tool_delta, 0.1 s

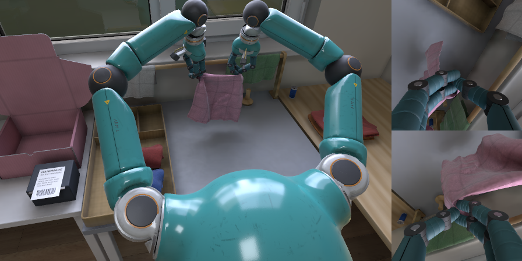R 155 470 871, -6 94 34, -98 -12 15, 0, tips 0 -4 143, 12 8 146, -12 3 145. L -11 458 835, -3 94 34, -55 -30 78, 0, tips 0 4 143, 12 -3 145, -12 -7 146. Base. Camera 721, 0 65 76, 100 0 0

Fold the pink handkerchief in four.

R503498500501502500500t500502499i500495498m500500499 L501496501502501517501t500493497i500506498m500508497
